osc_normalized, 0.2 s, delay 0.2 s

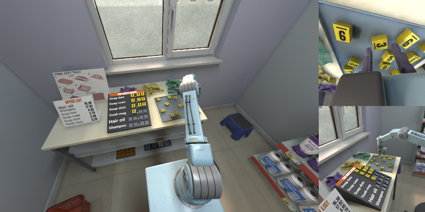R 710 -237 50, 0 0 -100, -89 -46 0, 41. Camera 18 168 732, 67 -14 -73, -21 -98 0

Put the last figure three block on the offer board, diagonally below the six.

[-0.001, -0.002, -0.044, -0.004, 0.002, -0.006, 0.96]
